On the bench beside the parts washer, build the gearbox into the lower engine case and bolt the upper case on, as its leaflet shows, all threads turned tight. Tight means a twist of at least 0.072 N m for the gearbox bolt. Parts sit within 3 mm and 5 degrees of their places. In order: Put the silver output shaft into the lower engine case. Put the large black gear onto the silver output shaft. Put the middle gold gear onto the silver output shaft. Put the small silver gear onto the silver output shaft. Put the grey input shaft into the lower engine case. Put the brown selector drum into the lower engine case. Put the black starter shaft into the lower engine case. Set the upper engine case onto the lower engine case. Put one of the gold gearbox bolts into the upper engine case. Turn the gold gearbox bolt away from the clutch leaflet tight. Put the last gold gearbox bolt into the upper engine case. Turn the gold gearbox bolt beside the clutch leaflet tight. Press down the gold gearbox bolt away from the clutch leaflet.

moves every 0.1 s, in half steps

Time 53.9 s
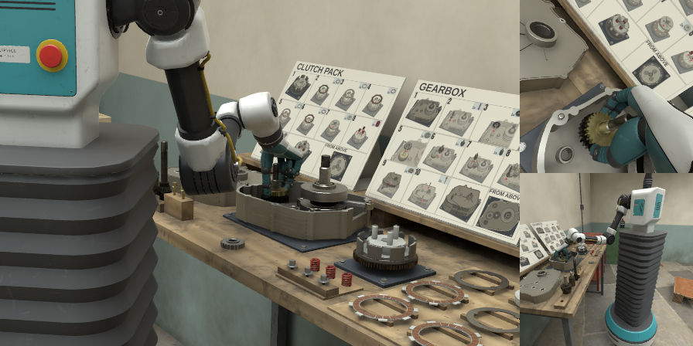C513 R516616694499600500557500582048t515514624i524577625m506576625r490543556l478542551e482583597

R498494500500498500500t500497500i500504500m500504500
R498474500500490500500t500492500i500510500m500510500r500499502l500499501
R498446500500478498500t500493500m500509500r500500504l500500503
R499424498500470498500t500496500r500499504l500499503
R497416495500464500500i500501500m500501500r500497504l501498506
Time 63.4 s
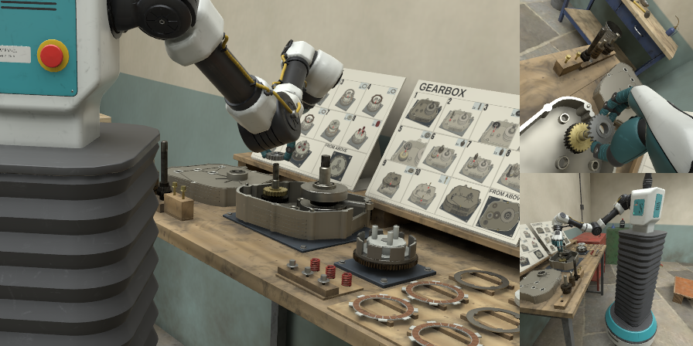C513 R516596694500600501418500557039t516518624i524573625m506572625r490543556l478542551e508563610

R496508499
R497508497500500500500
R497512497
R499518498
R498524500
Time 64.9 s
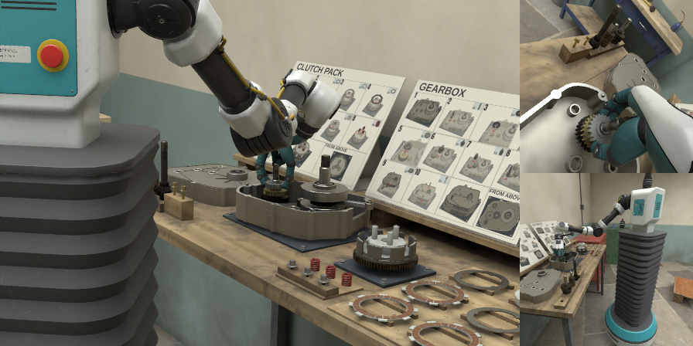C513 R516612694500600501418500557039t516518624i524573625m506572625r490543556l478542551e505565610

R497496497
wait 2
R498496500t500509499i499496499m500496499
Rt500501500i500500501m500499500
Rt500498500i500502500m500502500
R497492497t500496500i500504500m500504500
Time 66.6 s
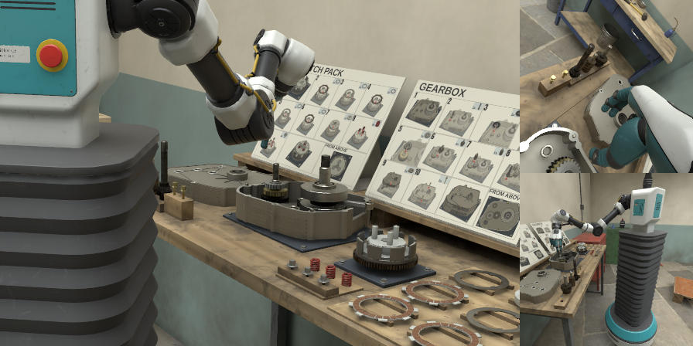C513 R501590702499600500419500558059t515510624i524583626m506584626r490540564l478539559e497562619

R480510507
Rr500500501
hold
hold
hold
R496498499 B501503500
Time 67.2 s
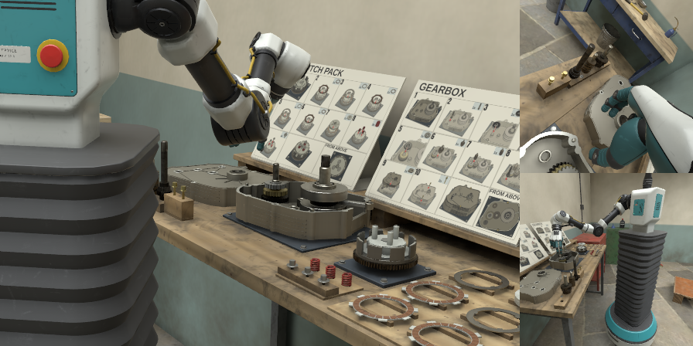C513 R498592703499600500419500558059t515510624i524583626m506584626r490540566l478539559e495563620

B504512501
B509525502
B514537502
B518548503
B520555504
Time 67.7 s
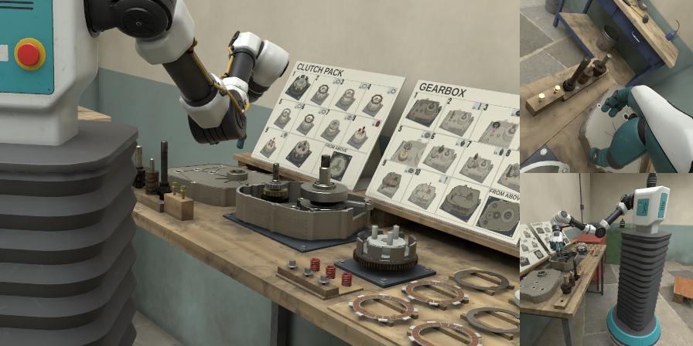C513 R483592710499600500418499558059t515510624i524583626m506584626r490540566l478539559e479563627

B522558504
B522557503
B520553503
B517547503
B513537502
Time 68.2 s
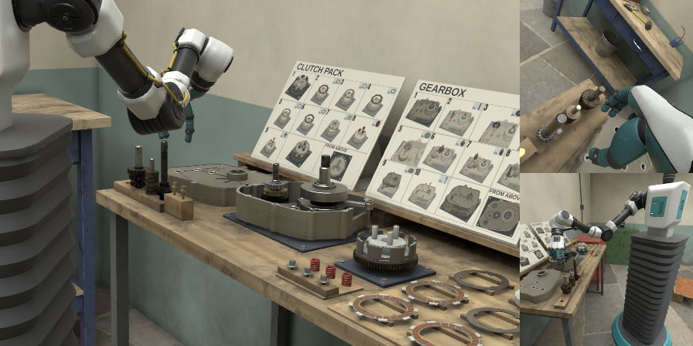C513 R453592724500600500418500557059t515510624i524583626m506584626r490540566l478539559e452563640

B509524502
B504511501
hold
hold
hold
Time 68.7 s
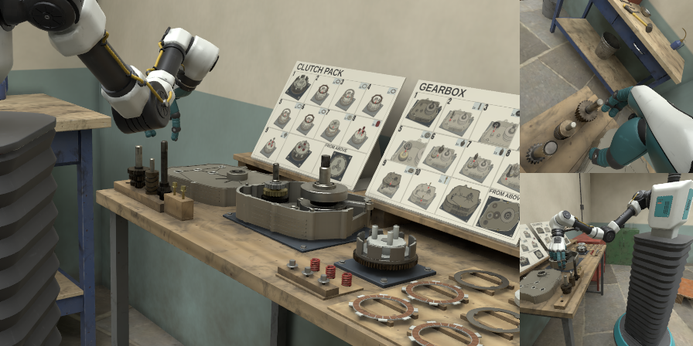C513 R447592726499600500418500557059t515510624i524583626m506584626r490540566l478539559e445563642

hold
hold
hold
hold
hold
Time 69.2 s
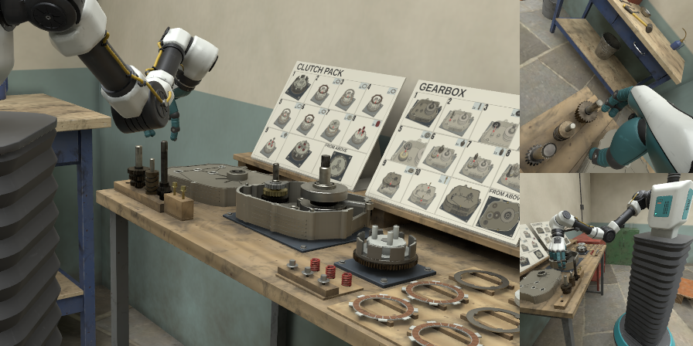C513 R446592727499600500417500556059t515510624i524583626m506584626r490540566l478539559e445563643

hold
hold
R484486504500502500500t500497500i500503500m500503500
R468480512500504500500
R442486524
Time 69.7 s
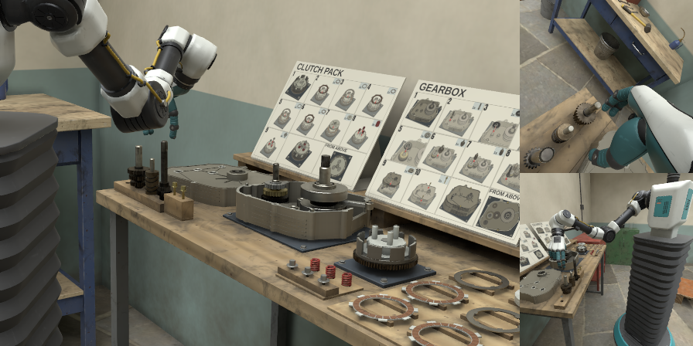C513 R444590728499600500418499558063t515508625i524586626m506586626r490540566l478539559e443563644

R426502532
R433514528
R458520518
R482514506
R494504499
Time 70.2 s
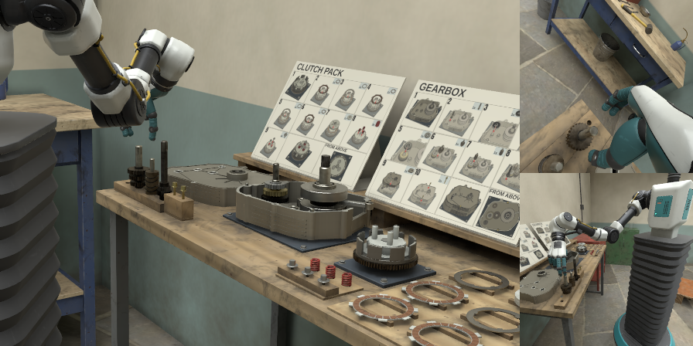C513 R432594734499600499418500558064t515507624i524586626m506586626r490540566l478539559e433562648

hold
hold
R496496499500498500500
hold
hold
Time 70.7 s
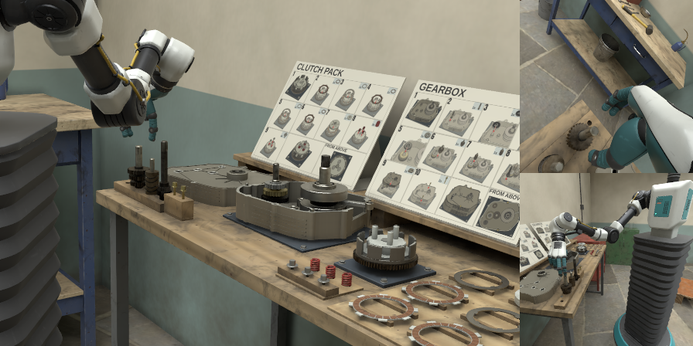C513 R432594734499600500418500557064t515507624i524586626m506586626r490540566l478539559e433562648

hold
R497516497
R495536497
R495552497
R496552499
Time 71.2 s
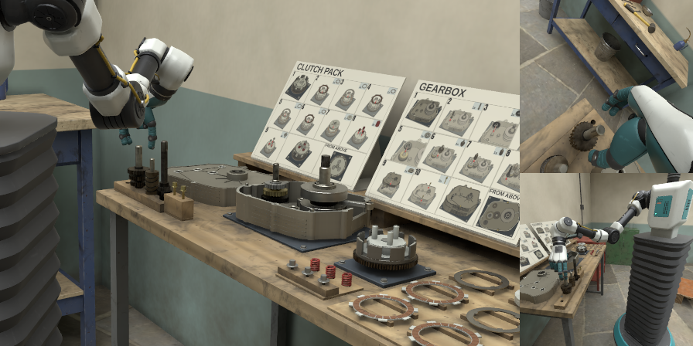C513 R431599734499600499418500557064t515507624i524586626m506586626r490540566l478539559e432563647

R499554498
R499552498
R499552498
R499544498
R499526498
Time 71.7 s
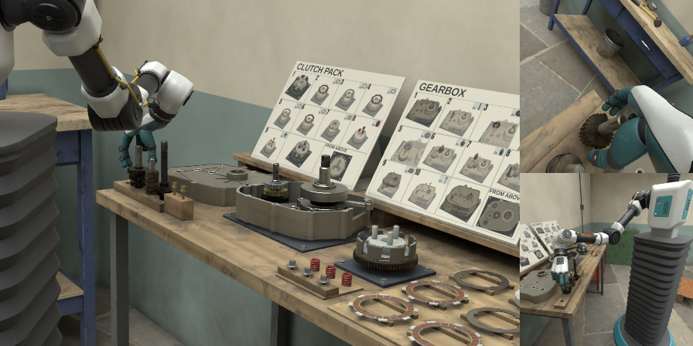C513 R431615734499600499418500557064t515507624i524586626m506586626r490540566l478539559e431564647

hold
hold
R497496497
hold
hold
Rt500505500i499496500m500495500
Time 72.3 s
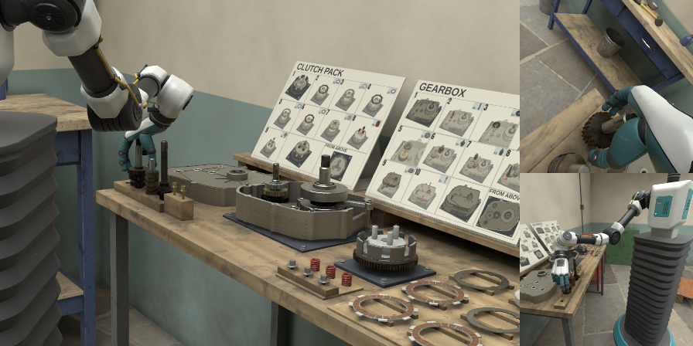C513 R431616734499600500418500557064t515507624i524586626m506586626r490540566l478539559e431564647

hold
Rt500505500i500496500m500495500
Rt500504500i500495500m500495500
Rt500504500m500495500
Rt500504500i500495500m500495500
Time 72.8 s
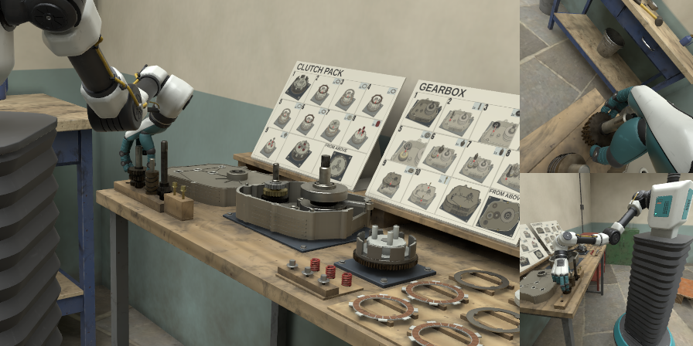C513 R431616734499600500418500557050t515514625i523579626m506579626r490540566l478539559e431564647

Rt500499500i500495500m500499500
Rt500499500i500499500
Rt501512498i500495499m500494498r500500499l501500499
Rt502526495i499490498m500488496r500500497l501500497
Rt502533492i499485497m500484495
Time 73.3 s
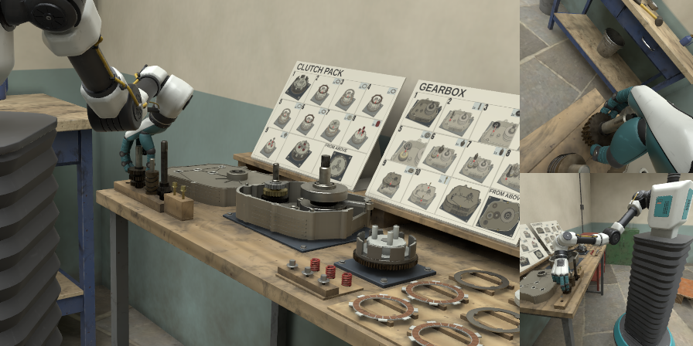C513 R431616734499600500418500557046t515515624i524576625m506577625r490540565l479539558e431564647

Rr500500497l501500497
Rt502532492i498484497m499483496r500500497
Rl501501498
R498492500m499483495r500500497l500500498
R498474500
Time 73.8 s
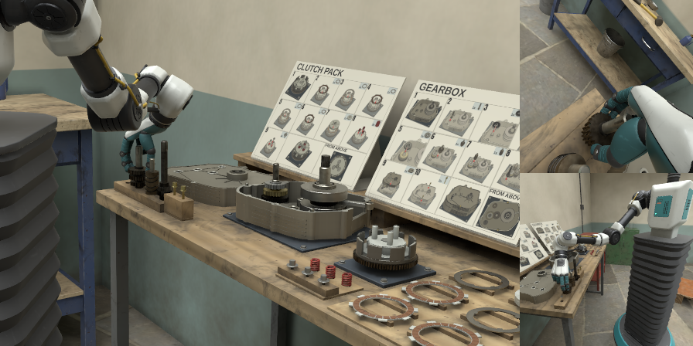C513 R431616734499600499418500557045t515516624i524576625m506576625r490540560l479540554e431564647

R500452498500502498500r500501497l500500498
R516432500502512499500
R536424497500520500500
R566430492500528500500r500501499l500501499
R589442490500532500500
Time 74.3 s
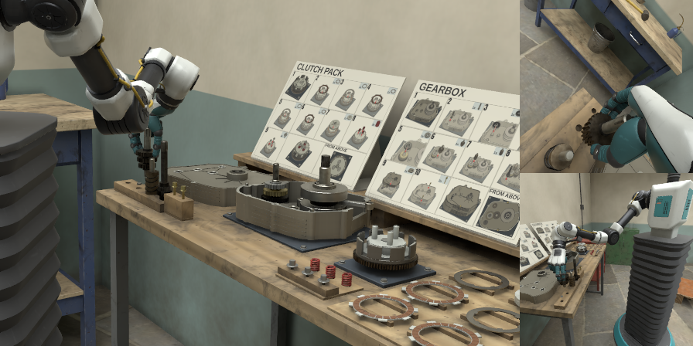C513 R438603734499600500426500567045t515516624i524576625m506576625r490541557l479540552e436565644

R609460485500536500500
R612468483500536500500r499501499l500501499
R613472480500536500500
R607472476500534498500
R609474470500534498500
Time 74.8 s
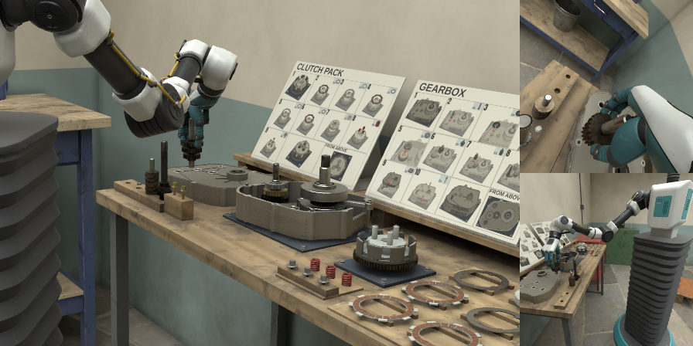C513 R467596730499600500450500587045t515516624i523576625m506576625r490542556l478541551e453563638

R610478466500532498500
R610478464500532500500
R607478462500532500500
R609480456500532498500
R606480451500530498500
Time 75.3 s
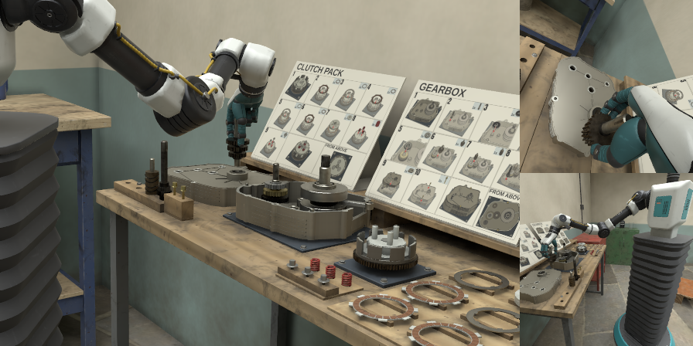C513 R496593721499600500476500597045t515516624i523576625m506576625r490542556l478541551e469559628

R601482444498528500500
R598482439498530500500
R592486431500528498500
R586488421500528498500
R571496411500526498500
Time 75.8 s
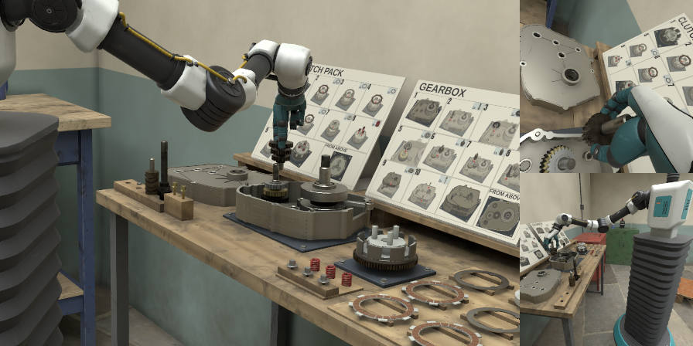C513 R521591706500600499501501600045t515516624i523576625m506576625r490542556l478541551e483552612

R552504404500526500500
R519522410500524500500
R493540424498522500500
R480554451500518500500
R487554478500516500500
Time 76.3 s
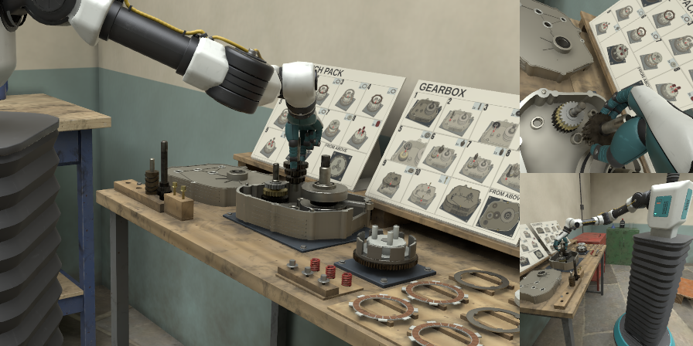C513 R526600686500600499521501598045t515516624i523576625m506576625r490542556l478541551e493541588

R493538496500512500500
R498516501
hold
hold
hold
